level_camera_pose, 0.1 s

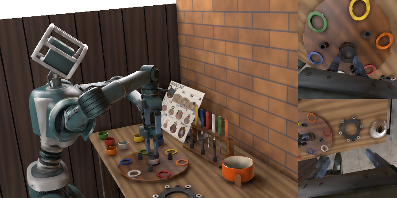R -23 485 1354, -1 100 0, 34 0 -94, 110. L -41 719 1652, 0 100 1, 77 1 -63, 38. Base. Camera 803, -2 27 96, 100 8 0
R494621588499600500534500406110 L490680663500600501577501437038 B500500500

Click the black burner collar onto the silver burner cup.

hold
